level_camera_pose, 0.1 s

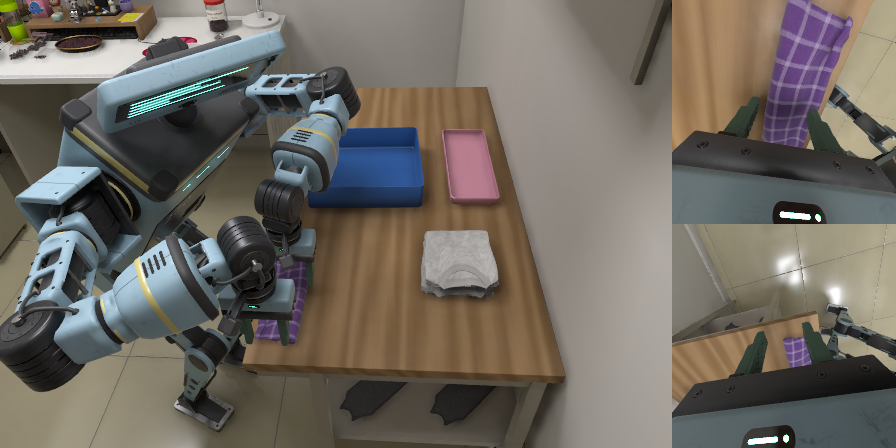R -153 736 543, 1 100 -1, -100 1 9, 50. L -133 815 747, 0 100 1, -100 0 10, 66. Base. Camera 874, -3 67 74, 100 5 0
R462684386501600499400501509050 L467704437500600501400500510066 B500500500

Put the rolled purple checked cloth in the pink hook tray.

L467711436500600500400500510066
